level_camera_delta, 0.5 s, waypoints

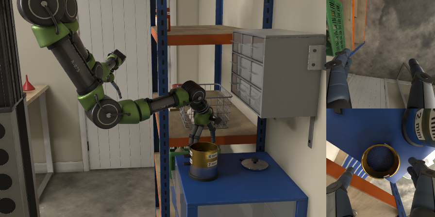R 152 514 1341, 0 100 0, -67 0 -74, 122, tips 0 -70 145, 12 69 147, -12 69 147. L -333 472 2036, 0 100 0, -99 0 -16, 126, tips 0 75 145, 12 -74 147, -12 -74 147. Base. Camera 578, 0 26 97, 100 2 0

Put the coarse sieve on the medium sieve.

R499534501500500500480t500512500i500491500m500492500 L500500500500500500500 B500500500
